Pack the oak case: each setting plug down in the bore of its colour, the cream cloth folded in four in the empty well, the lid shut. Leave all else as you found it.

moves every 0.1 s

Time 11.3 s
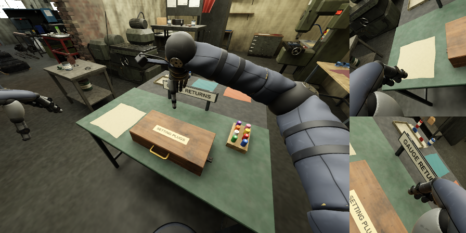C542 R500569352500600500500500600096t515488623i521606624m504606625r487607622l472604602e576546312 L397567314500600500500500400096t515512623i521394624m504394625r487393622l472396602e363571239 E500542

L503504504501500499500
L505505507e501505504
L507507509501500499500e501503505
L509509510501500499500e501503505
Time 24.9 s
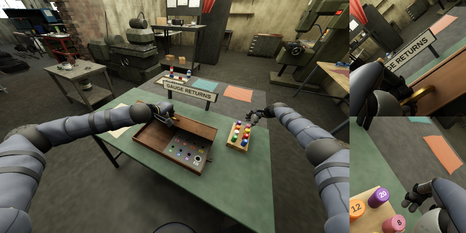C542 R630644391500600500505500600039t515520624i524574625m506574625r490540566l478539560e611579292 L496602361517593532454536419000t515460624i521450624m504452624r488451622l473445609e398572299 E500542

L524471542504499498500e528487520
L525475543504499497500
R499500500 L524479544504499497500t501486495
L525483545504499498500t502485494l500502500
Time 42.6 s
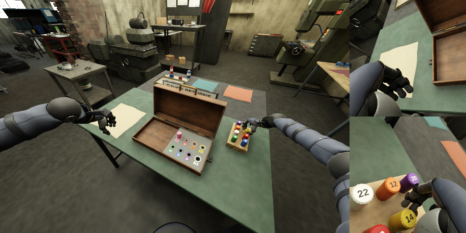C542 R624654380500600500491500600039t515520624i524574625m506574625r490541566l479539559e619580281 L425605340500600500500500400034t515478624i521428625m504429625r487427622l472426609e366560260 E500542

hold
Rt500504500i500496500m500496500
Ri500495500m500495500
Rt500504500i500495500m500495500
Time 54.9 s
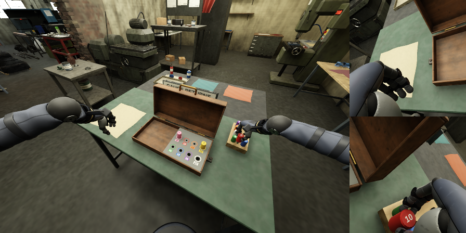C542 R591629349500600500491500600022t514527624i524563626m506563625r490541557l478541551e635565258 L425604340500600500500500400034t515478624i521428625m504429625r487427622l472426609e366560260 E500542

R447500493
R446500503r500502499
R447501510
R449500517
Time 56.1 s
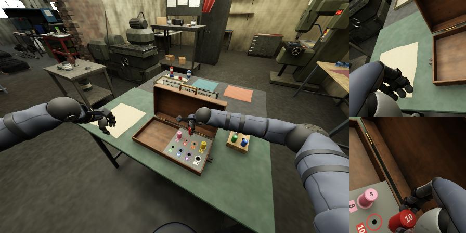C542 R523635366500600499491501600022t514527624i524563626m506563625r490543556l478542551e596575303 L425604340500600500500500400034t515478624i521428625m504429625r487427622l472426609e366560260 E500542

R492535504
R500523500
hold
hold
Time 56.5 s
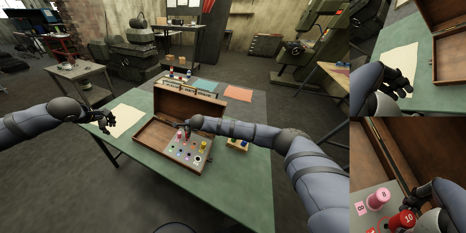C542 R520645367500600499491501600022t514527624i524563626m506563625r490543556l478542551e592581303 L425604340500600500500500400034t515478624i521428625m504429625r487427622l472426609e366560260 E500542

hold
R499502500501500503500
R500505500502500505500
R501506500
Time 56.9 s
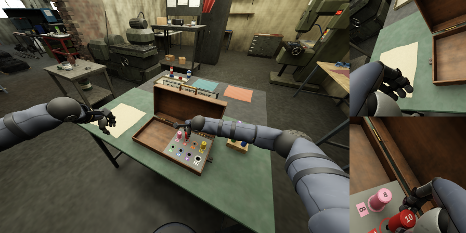C542 R520646367497600501491499600022t514527624i524563626m506563625r490543556l478542551e594582302 L425605340500600500500500400034t515478624i521428625m504429625r487427622l472426609e366560260 E500542

R501506500
R500506500500500501500
R499505500
R500503500
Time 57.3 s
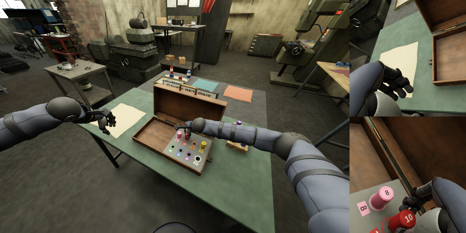C542 R520648367495600501491498600022t514527624i524563626m506563625r490543556l478542551e594584302 L425604340500600500500500400034t515478624i521428625m504429625r487427622l472426609e366560260 E500542

hold
hold
hold
R500505500e499499501
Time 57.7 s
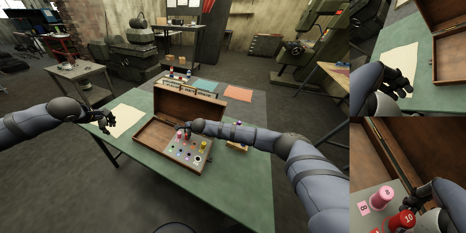C542 R520649367495600501491498600022t514527624i524563626m506563625r490543556l478542551e594584302 L425604340500600500500500400034t515478624i521428625m504429625r487427622l472426609e366560260 E500542

R500510500
R500511500
R500511499t502515496i499491497m500494497
R500507499t500505499i500497499m500498499
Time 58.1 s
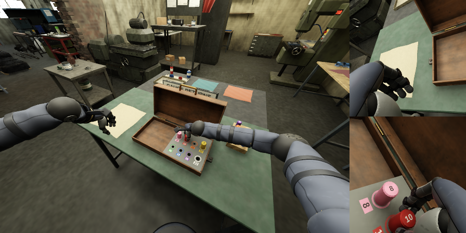C542 R520653367495600501491498600022t514527624i524563626m506563625r490543556l478542551e593586301 L425604340500600500500500400034t515478624i521428625m504429625r487427622l472426609e366560260 E500542

Rt500499500i500501500m500501500
Rt500498500i499502500m500502500
Rt500497500i499503500m500503500
Rt500496500i500504500m500504500
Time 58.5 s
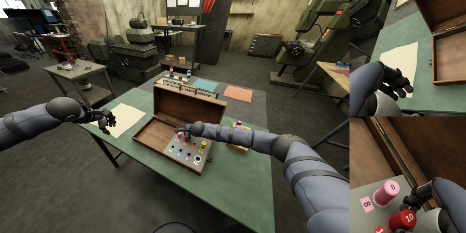C542 R520654367495600501491498600026t514524624i524566626m506565625r490543556l478542551e593586301 L425604340500600500500500400034t515478624i521428625m504429625r487427622l472426609e366560260 E500542

Rt501494500i500509499m500508500r500498503l500498503
Rt501497500r500497504l500499503
Ri500504500r500499505l501498506
Rr500499503l500499504
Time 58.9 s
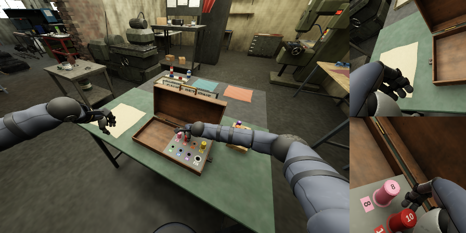C542 R520654367495600501491498600039t515520624i524574625m506574625r490541560l478540554e593586302 L425604340500600500500500400034t515478624i521428625m504429625r487427622l472426609e366560260 E500542

R500497501r500500502l500500503
R500483501r500500502l500500502
R502468499r500500502
R509460496r500500502e515478499
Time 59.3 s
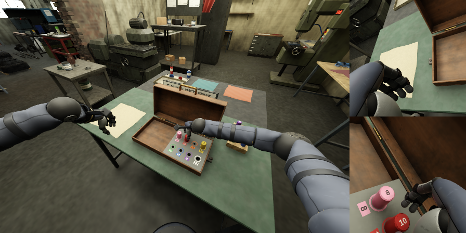C542 R521647367495600501491498600039t515520624i524574626m506574625r490541563l478540558e595583302 L425604340500600500500500400034t515478624i521428625m504429625r487427622l472426609e366560260 E500542

R518461492r500500502l501500501e523476494
R532474486500500499500r500500502
R542489481
R547497479499500499500r500500501l500499501
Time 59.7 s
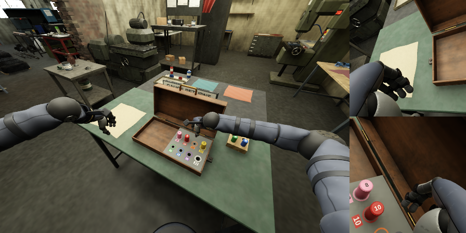C542 R533635361496600502491498600039t515520624i524574626m506574625r490540565l479540559e608576295 L425605340500600500500500400034t515478624i521428625m504429625r487427622l472426609e366560260 E500542

R547500479499500499500
R546501479e534491466
R546500480499500499500e532487465
R546500480
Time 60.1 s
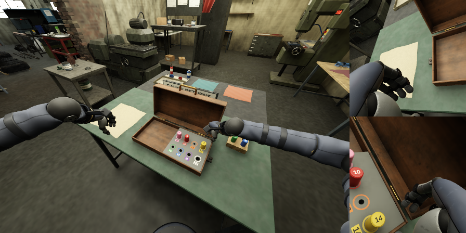C542 R554635352497600501491499600039t515520624i524574626m506574625r490540566l478539560e623572281 L425605340500600500500500400034t515478624i521428625m504429625r487427622l472426609e366560260 E500542

R547500480499500499500
R548500482
R549500486500500499500
R549500494
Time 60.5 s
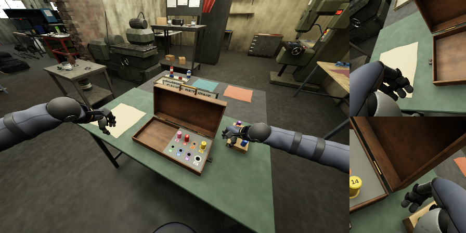C542 R573635345498600501491499600039t515520624i524574626m506574625r490540566l478539560e633567263 L425604340500600500500500400034t515478624i521428625m504429625r487427622l472426609e366560260 E500542

R549500503499500499500
R548500513
R546500521
R544503526e498498507
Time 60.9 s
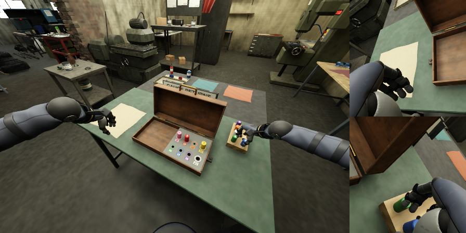C542 R597635349499600500491500600039t515520624i524574626m506574625r490540566l478539560e636565257 L425604340500600500500500400034t515478624i521428625m504429625r487427622l472426609e366560260 E500542

R540507526500500499500e496500512
R529518518e496504511
R517527510
R507519504
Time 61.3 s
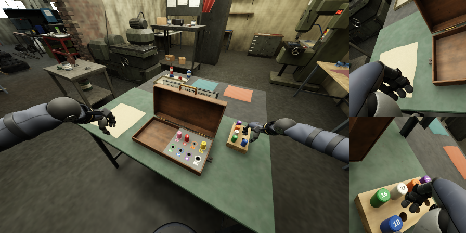C542 R610642357500600500491500600039t515520624i524574626m506574625r490540566l478539560e634566261 L425604340500600500500500400034t515478624i521428625m504429625r487427622l472426609e366560260 E500542

hold
hold
hold
R499510500
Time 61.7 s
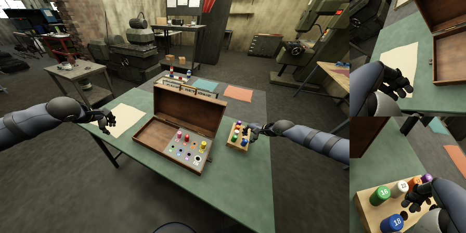C542 R610644358500600500491500600039t515520624i524574626m506574625r490540566l478539560e634567262 L425604340500600500500500400034t515478624i521428625m504429625r487427622l472426609e366560260 E500542

R499519500
R500522500
R501519500
R500511500
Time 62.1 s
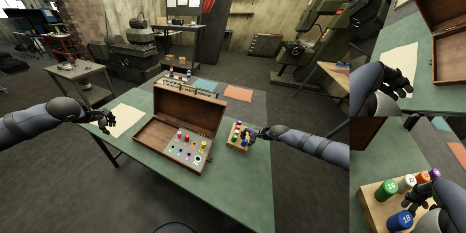C542 R610652358500600500491500600039t515520624i524574626m506574625r490540566l478539560e632570264 L425604340500600500500500400034t515478624i521428625m504429625r487427622l472426609e366560260 E500542

hold
hold
Rt500504501i500495500m500497501
R500500500t500504501i500494500m500496501
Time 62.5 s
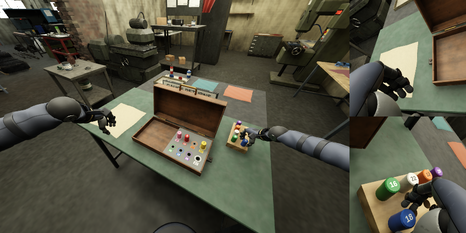C542 R610653358500600500491500600038t515521624i524573626m506573625r490540566l478539560e632570264 L425604340500600500500500400034t515478624i521428625m504429625r487427622l472426609e366560260 E500542

Rt500505500i500494500m500496500
Rt500506500i500494500m500494500
Rt500506500i500494500m500494500
Rt500501500i500494500m500495500
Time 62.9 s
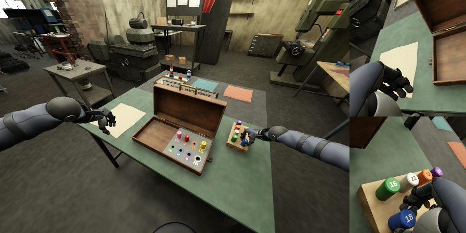C542 R610653358500600500491500600025t515526625i524566626m506566626r490540566l478539560e632570264 L425604340500600500500500400034t515478624i521428625m504429625r487427622l472426609e366560260 E500542

Rt500500499i499499499m500494499
Rt500507498i499496499m500498499
Rt501517496i499494498m500496498r500500498l501501498
Rt502523494i499490497m500494497r500500497
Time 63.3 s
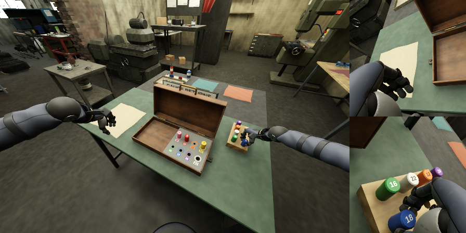C542 R610653358500600500491500600023t515526625i524565626m506564625r490540565l479539559e632570264 L425604340500600500500500400034t515478624i521428625m504429625r487427622l472426609e366560260 E500542

R500497500t502517496i499491498m500494498r500500497l501500497
R500482500r500500497l501500497
R499465500r500500497
R496454497t502517495i498490497m500493497r500500497l500500498
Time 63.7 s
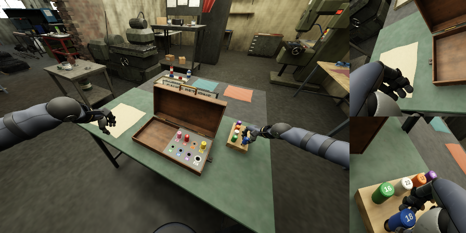C542 R610646358500600500491500600022t515528625i525565626m506565625r490540561l479539556e633568262 L425604340500600500500500400034t515478624i521428625m504429625r487427622l472426609e366560259 E500542

R489452493t502519495i498489497m500492497r500500497l500500498
R476463485t502521494i497488496m500491496l500500498
R464478477t502522493r500501497l500501498
R458490474l500501498e502495494
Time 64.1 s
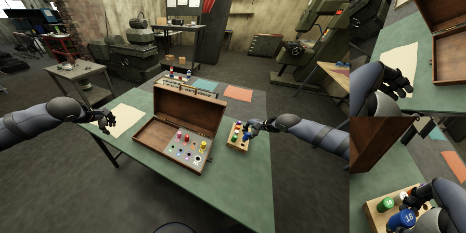C542 R602631353500600500491500600022t515528625i524565626m506564625r490540559l479540553e636564256 L425604340500600500500500400034t515478624i521428625m504429625r487427622l472426609e366560260 E500542

R455498475e500497500
R452500480
R449501485r499501499l500501499
R448500492
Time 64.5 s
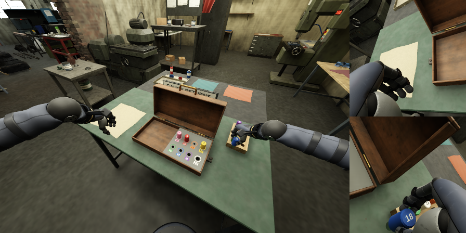C542 R579630342500600500491500600022t515528625i524565626m506564625r490541557l478541552e635564259 L425605340500600500500500400034t515478624i521428625m504429625r487427622l472426609e366560260 E500542

R448500498
R447499502e481508539
R447499505e475508543
R447499506e471509543
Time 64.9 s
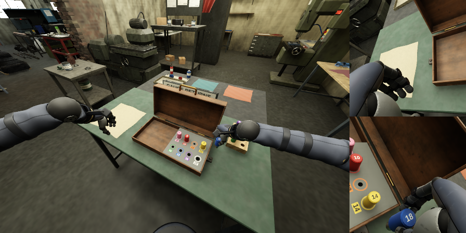C542 R556630343500600500491500600022t515528625i524565626m506564625r490542556l478541551e626568276 L425605340500600500500500400034t515478624i521428625m504429625r487427622l472426609e366560260 E500542

R448500506e469510540
R448499506e465509539
R448500505e462508537
R448500505e460508534
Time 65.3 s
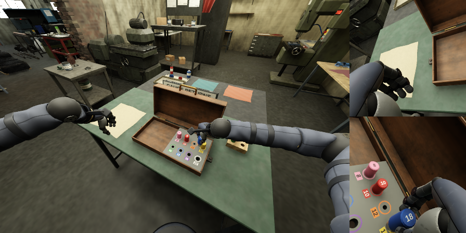C542 R536630345500600500491500600022t515528625i524565626m506564625r490542556l478541551e611572293 L425605340500600500500500400034t515478624i521428625m504429625r487427622l472426609e366560260 E500542

R449501506e459508530
R453511506e459513524
R460524504e463517517
R476533502e477519507
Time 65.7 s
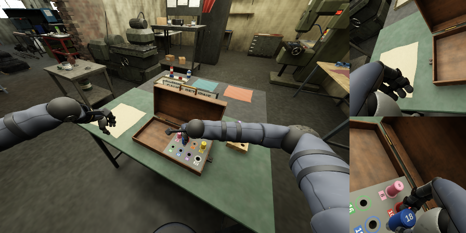C542 R512635348500600499491501600022t515528625i524565626m506564625r490542556l478541551e593578304 L425605340500600500500500400034t515478624i521428625m504429625r487427622l472426609e366560260 E500542

R492534500e489517500
R500521499
R501507499t502521493r500501500
hold
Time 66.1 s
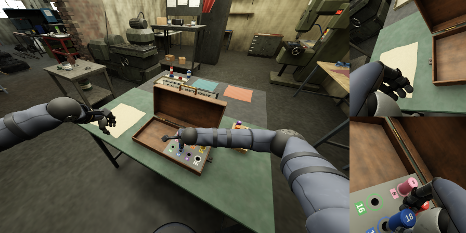C542 R510645348500600500491500600022t515528625i524565626m506564625r490542556l478541551e590583304 L425604340500600500500500400034t515478624i521428625m504429625r487427622l472426609e366560260 E500542

hold
R500501499501500502500
R500503499502500503500
R501505499501500502500
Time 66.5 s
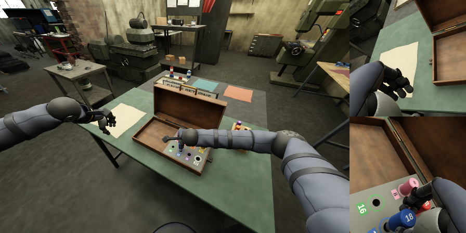C542 R510646348498600501491499600022t515528625i524565626m506564625r490543556l478541551e591584303 L425605340500600500500500400034t515478624i521428625m504429625r487427622l472426609e366560260 E500542

R501506499
R500506500
R500505500
R500503500
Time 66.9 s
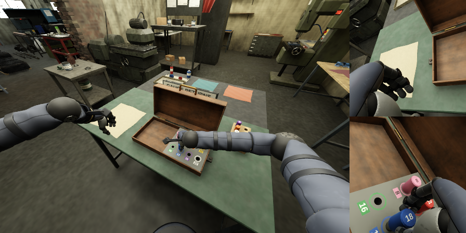C542 R510648348497600501491499600022t515528625i524565626m506564625r490543556l478541551e591585303 L425605340500600500500500400034t515478624i521428625m504429625r487427622l472426609e366560260 E500542

hold
hold
R500504499
R500510500
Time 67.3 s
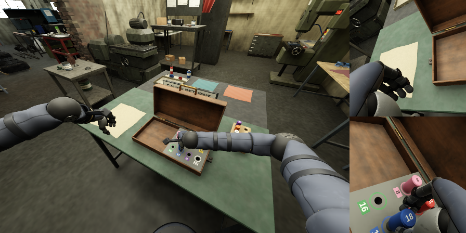C542 R510649348497600501491498600022t515528625i524565626m506564625r490543556l478541551e591586302 L425605340500600500500500400034t515478624i521428625m504429625r487427622l472426609e366560260 E500542

R500512500
R500511500t502516495i499491497m500493497
R500506499t501505499i500497499m500498499
Rt500499500i500501500m500501500
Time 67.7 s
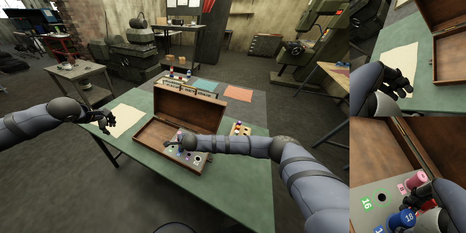C542 R510654348497600501491498600023t515527624i525565626m506565625r490543556l478541551e590588302 L425605340500600500500500400034t515478624i521428625m504429625r487427622l472426609e366560260 E500542

Rt500498500i499502500m500502500
R500501500t500497500i499503500m500503500
Rt500496500i500504500m500504500
Rt500494500i500508500m500507500r500499502l500500503
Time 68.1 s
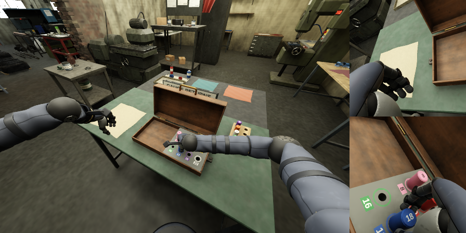C542 R510654348497600501491499600030t515524625i524569626m506568625r490543556l478541551e590588302 L425605340500600500500500400034t515478624i521428625m504429625r487427622l472426609e366560260 E500542

Ri500506500r500498506l500499503
Rr500500505l501498506
Rt500499500i500500499r500500503
R500497500r500500502l500500503
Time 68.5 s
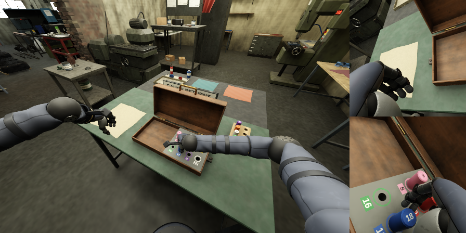C542 R510654348497600501491499600040t515519625i524574626m506574625r490542562l479540557e590588302 L425605340500600500500500400034t515478624i521428625m504429625r487427622l472426609e366560260 E500542

R500483500r500500502l500500502
R502468500r500500502e506483504
R510460499r500500502e514476502
R521460498500499500500l501500501e524475496
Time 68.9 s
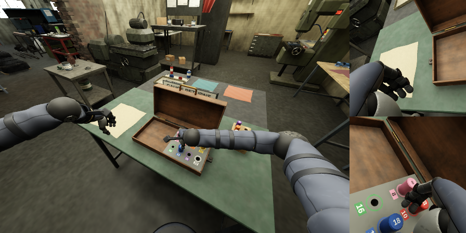C542 R512642347497600502491498600040t515519625i524574625m506574625r490541564l478539559e594582303 L425605340500600500500500400034t515478624i521428625m504429625r487427622l472426609e366560260 E500542

R536474496499497500500e535480485
R547490494499495499500r500499501e543486475
R551497494500494499500e544488469
R552500494500495500500r500499501e541487466
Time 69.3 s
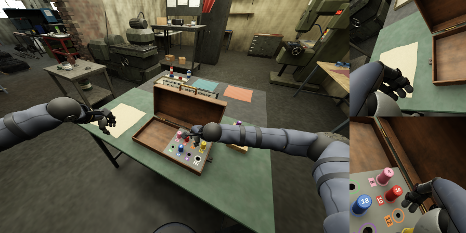C542 R530635345498600501485499599040t515519625i524574625m506574625r490540566l479539559e611575293 L425604340500600500500500400034t515478624i521428625m504429625r487427622l472426609e366560260 E500542

R551500494499495500500e538488463
R550500494499495499500e534489462
R550500495500495499500e530489461
R552500495500495500500e527486460
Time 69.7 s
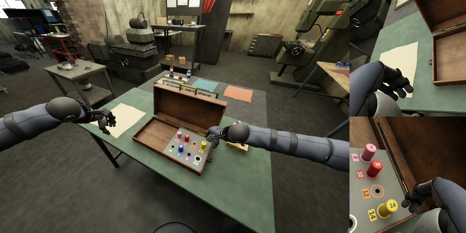C542 R553635343499600501477499597040t515519625i524574625m506574625r490540566l479539560e626570276 L425604340500600500500500400034t515478624i521428625m504429625r487427622l472426609e366560260 E500542

R552500495500495500500
R552500497500495499500
R550500505499496499500
R547500514499496499500
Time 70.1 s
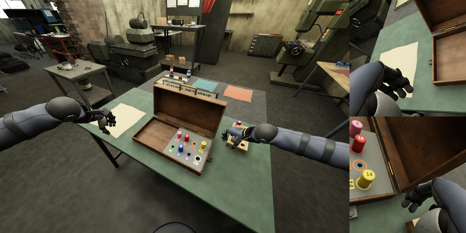C542 R575635343499600500470500595040t515519625i524574625m506574625r490540566l479539560e634564261 L425604340500600500500500400034t515478624i521428625m504429625r487427622l472426609e366560260 E500542

R542500525500497500500
R536501535500498500500
R530503541500498499500
R525506541500498499500
